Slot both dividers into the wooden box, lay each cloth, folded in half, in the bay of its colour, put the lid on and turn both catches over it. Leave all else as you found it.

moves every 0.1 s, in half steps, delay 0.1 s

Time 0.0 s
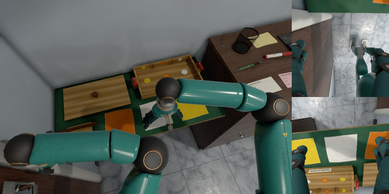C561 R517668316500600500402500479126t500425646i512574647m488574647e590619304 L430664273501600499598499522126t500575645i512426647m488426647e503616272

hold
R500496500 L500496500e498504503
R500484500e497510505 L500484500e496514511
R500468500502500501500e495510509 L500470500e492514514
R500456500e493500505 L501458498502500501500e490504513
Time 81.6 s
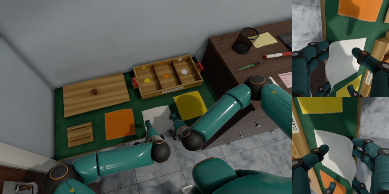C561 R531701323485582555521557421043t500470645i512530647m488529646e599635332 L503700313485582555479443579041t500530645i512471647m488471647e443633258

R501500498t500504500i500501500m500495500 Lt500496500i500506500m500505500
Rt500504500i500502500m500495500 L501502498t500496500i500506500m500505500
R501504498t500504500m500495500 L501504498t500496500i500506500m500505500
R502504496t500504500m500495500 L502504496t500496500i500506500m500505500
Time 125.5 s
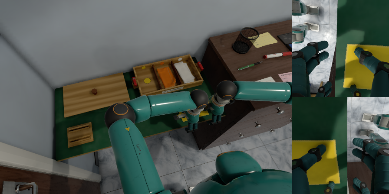C561 R577704333501600498526498403051t500463646i512531647m488531646e650638320 L550703323501600498474502597051t500537646i512469647m488469647e481625301

R511504471 L507504473t500493499
R508504479t500507499 L506504479t500493499
Rt500508499 Lt500492499
hold
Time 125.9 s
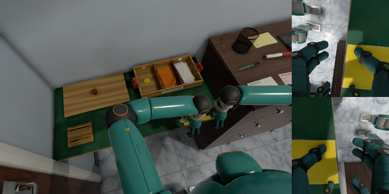C561 R579704329501600498526498403049t500465646i512531647m488531646e652638320 L551703319501600498474502597049t500535646i512469647m488469647e481626300

Rt500507499 Lt500493499
Lt500493499
hold
L501504494
R501504496
L501504492
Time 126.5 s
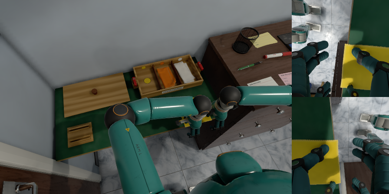C561 R579704328501600498526497403045t500469645i512531647m488531646e652638320 L551704319501600498474502597044t500531645i512469647m488469647e481626300

L502504490t500496499
Rt500503500 Lt500497499
L501504494
Rt500502500
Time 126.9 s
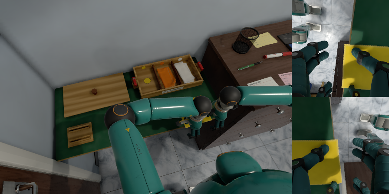C561 R579704328501600498526497403045t500469645i512531647m488531646e652638320 L551704318501600498474502597044t500531645i512469647m488469647e481626300

hold
Lt500498500
hold
Rt500501500 L501502496
R501496496 L501494496
R503488496500500500500 L501488496500500500500t500498501
R502490498508500503500t500500499 L500490500508500501500t500500501
R500498500515500505500t500498500 L500498500515500505500t500502501
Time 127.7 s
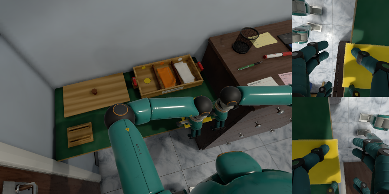C561 R579703328501600497526497403044t500470645i512531647m488531646e652638320 L551702317501600498474503597043t500530645i512469647m488469647e480626301

R500508498523500506500 L500506500525500508500t500502500
R500512498533502509500 L500510500533500509500
R502514498537502510500 L500512498537500510500
R502512498541500511500 L500512498541500511500e523508508
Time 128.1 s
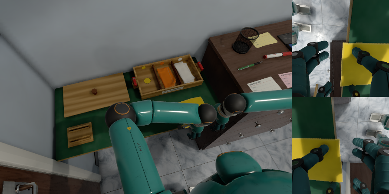C561 R579704328495598519525519405046t500468645i512531647m488531646e656640318 L551703318495598519475481595045t500532646i512469647m488469647e483626301

R500512498541500511500 L500512500541500511500e529512509
R498512500539500510500 L500512502539502510500
R498510500535500510500 L500510502535500510500
R500508502529500509500 L499508504529500507500
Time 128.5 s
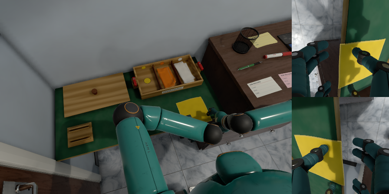C561 R579707329488588546523547415046t500468645i512531647m488531646e659646314 L551706319488588546478452585045t500532646i512469647m488469647e489629303

R498506514517500505500 L498508514517500505500
R494508525 L494508523
R491500529502500500500 L492502527
R492492521 L492492523
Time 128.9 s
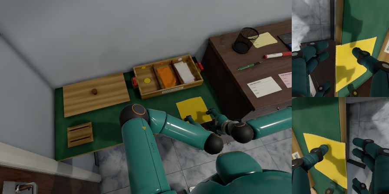C561 R578708331485582555521557421046t500468645i512531647m488531646e659647313 L550707322485582556479442579045t500532646i512469647m488469647e490631303

R496482512 L496482512
R499476504 L499474504
R502474502 L500472502e499476504
R500476502 L499476504
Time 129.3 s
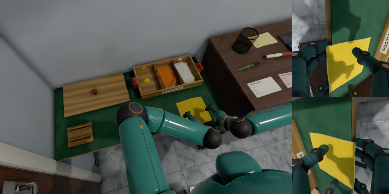C561 R577704335485582555521557421046t500468645i512531647m488531646e658645315 L549703325485582555479443579045t500532646i512469647m488469647e489628303

R500486502 L500488502
hold
hold
R500498500t500504500i500496500m500496500 L500498498t500495500i500505500m500504500
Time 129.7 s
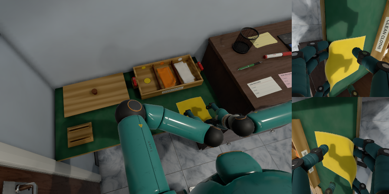C561 R577701335485582555521557421046t500468645i512532647m488531646e659643315 L549700325485582555479443579045t500532646i512469647m488469647e489625303

Rt500505500i500495500m500495500 Lm500505500
R500500498t500505500i500495500 Lt500494500i500505500m500505500
Rt500505500i500495500m500495500 L500502498t500494500i500505500m500505500
R501504496t500505500i500495500m500495500 Lt500494500i500505500m500505500
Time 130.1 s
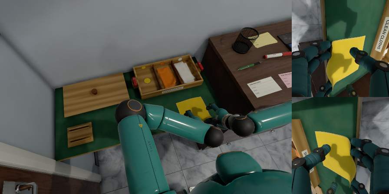C561 R577701335485582555521557421036t500474645i512526647m488526646e659643315 L549700325485582555479443579033t500525646i512475647m488475647e489625303

R501504496t500505500i500495500 L503504496t500494500i500505500m500505500
R501504496t500505500i500495500m500496500 L503504496t500494500i500505500m500505500
R501504494t500505500i500495500m500496500 L501504494t500494500i500505500m500505500
R501504494t500505500i500495500m500496500 L501504494t500494500i500505500m500505500
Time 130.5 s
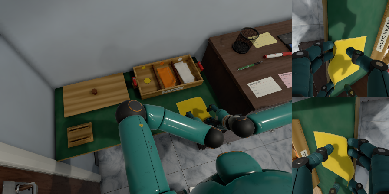C561 R577701334485582555521557421024t500480645i512520647m488521646e659643315 L549701324485582555479443579020t500518646i512481647m488480647e489626303

R501504494t500505500i500495500m500496500 L501506494t500494500i500505500m500505500
R501506494t500505500i500495500m500496500 L503506494t500494500i500505500m500505500
R503506494t500505500i500495500m500496500 L503504494t500494500i500505500m500505500
R503504494t500505500i500495500m500496500 L501504494t500494500i500505500m500505500
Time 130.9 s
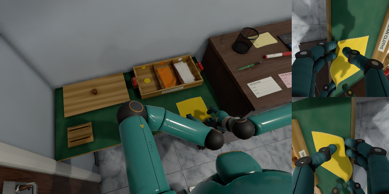C561 R578703333485582555521557421013t500486645i512515647m488517646e659644315 L550702323485582555479443579007t500511646i512486647m488486647e490627303

R501504494t500505500i500495500m500496500 L499504494t500494500i500506500m500505500
R501504496t500505500i500495500m500496500 L501504494t500494500i500506500m500505500
R501502496t500505500i500495500m500495500 L501504496t500494500i500506500m500506500
Rt500505500i500495500m500495500 L500502498i500506500m500506500
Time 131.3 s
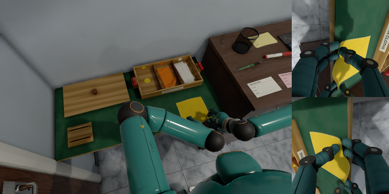C561 R578703332485582555521557421003t500491645i512510647m488513646e659645314 L550702322485582555479443579000t500504646i512492647m488491647e490628303

R500498500t500505500i500494500m500495500 L500498500i500507499m500506499
R499486506t500505500i500494500m500495500 L499486506i500507499m500507499
R496472512t500505500i500494499m500495500 L496472512t500494497i500505498m500504498
R495462517i500493499m500495500 L495460517t500490495i500508496m500507497
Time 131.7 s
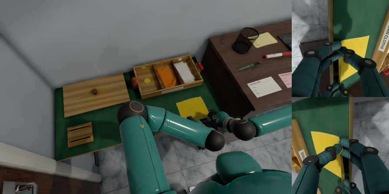C561 R577700333485582555521557421000t500495647i512506648m488507647e659643315 L550700323485582555479443579000t500505647i512494648m488494648e489626303

R497458518t500502499m500494500 L497456520t500486493i500511495m500510495
R497462516i500496498m500493499 L497464516t500486493i500511495e493468503
R498474512t500508496i500492496m500495497 L496474512
R497486506t500513494i500490495m500493496 L497486506
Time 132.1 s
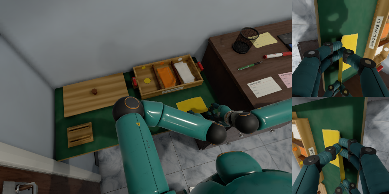C561 R577693336485582555521557421000t500493647i512505649m488505648e659639317 L549692326485582555479443579000t500503646i512496647m488495647e487621304

Rt500516493i500487494m500491495
hold
R500500500
Rt500514493
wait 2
R499482508496504501500 L498482512498504500500
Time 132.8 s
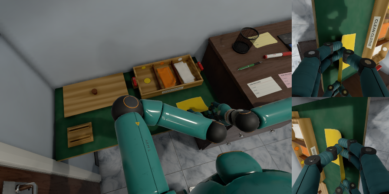C561 R577692336485582555521557421000t500496646i512504648m488506647e658638317 L549691326485582555479443579000t500502646i512496647m488495647e487619304

R495460515492508501500 L494460523496508501500
R490438525490512500500 L486438538493510503500
R486430526488516502500 L478428545491514503500
R478434521488524502500 L474434546491522503500
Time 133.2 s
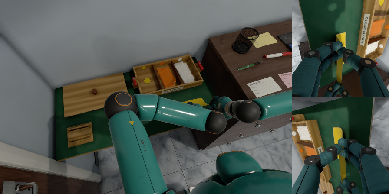C561 R575682340488585551515553416000t500496646i512504648m488506647e657633320 L547681332487584553485445582000t500502646i512496647m488495647e483612303

R476450510487530504500 L469452542491530505500e451446476
R474466500485532504500 L470466538491534505500
R474476496485536506500e451484514 L472474536491534505500
R471480493485536508500e453474513 L472478534491534507500
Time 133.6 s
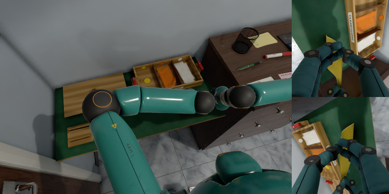C561 R570673341496590544494543410000t500496646i512504648m488506647e648628324 L541672341496587549505451587000t500502646i512496647m488495647e473601298

R469482491485536508500e457466513 L470482532490536509500
R465484490484536510500e460470512 L471486530490536511500
R463482492486536512500e462468508 L472484532492536511500
R463482494488536514500e466470507 L474482532492536511500
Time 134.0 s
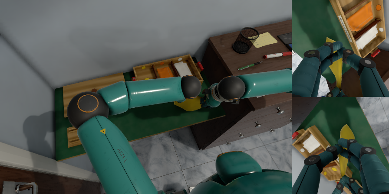C561 R562668339501594533463531412000t500496646i512504648m488505647e636620327 L534668349504590543534459584000t500502646i512496647m488495647e467595293

R463484494488536514500e467484505 L475484530492536511500
R461486494487536516500 L477486529494534513500
R459482493489536516500 L479482529496534513500
R458482495491536517500 L479482527496536513500
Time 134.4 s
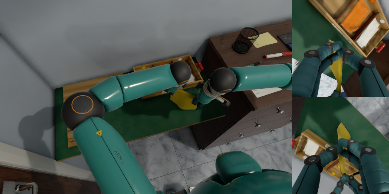C561 R554665338498597525441519422000t500496646i512504648m488505647e630619328 L530665354506592538555466576000t500502646i512496647m488495647e466593292

R456484495493534517500 L480482525496536512500
R456484497493534517500 L482484523498536512500
R454484497495536517500 L484484524500536514500
R454484498497536518500 L486484522500536514500
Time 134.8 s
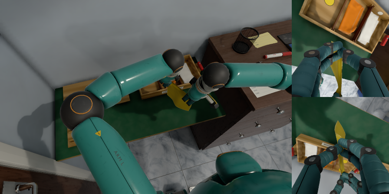C561 R544661337491597521418505443000t500496646i512504648m488505647e622620327 L526660360507594534579474556000t500502646i512496647m488495647e466592292

R454484498497536518500 L486484522500536512500
R452484498499536516500 L485486520500536510500
R451486500500536514500 L485486518502534511500
R455486501500534512500 L487486516502532511500
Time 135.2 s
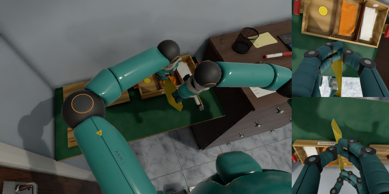C561 R534658337486596523407496463000t500496646i512504648m488505647e616620326 L523658364508594532591480536000t500502646i512496647m488495647e466592292

R461486502502530512500 L490486513503528509500
R469490501502522512500 L494490509503522507500
R480494501502514511500 L495494505503514507500
R490498500
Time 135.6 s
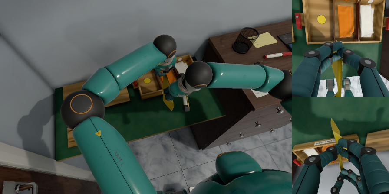C561 R526656337483595527402487482000t500496646i512504648m488505647e609620325 L521655366509594533597485518000t500502646i512496647m488495647e466592292

hold
L500500502500500500500
hold
L500500500
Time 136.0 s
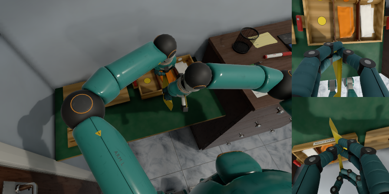C561 R526656337482594528402486484000t500496646i512504648m488505647e608620325 L521655367508594533598486516000t500502646i512496647m488495647e466591292

hold
B504501501
B515503506
R500500502500502500500 B530507512
